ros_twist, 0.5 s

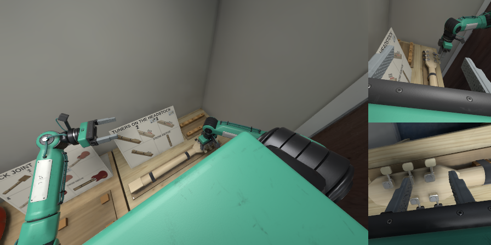R 353 -380 977, -6 1 -100, 4 100 1, 60. L 567 34 1255, -15 -98 -14, -98 13 14, 110. Base. Camera 117 -44 1703, 52 -35 -78, -56 -83 0

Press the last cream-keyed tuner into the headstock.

right_twist: {linear: {x: -0.043, y: 0.011, z: 0.049}, angular: {x: -0.03, y: -0.62, z: 0.00}}
right_gripper: {position: 0.060}
left_twist: {linear: {x: 0.001, y: 0.000, z: 0.000}, angular: {x: 0.00, y: 0.00, z: 0.00}}
left_gripper: {position: 0.110}
cmd_vel: {linear: {x: 0.000, y: 0.000}, angular: {z: 0.000}}
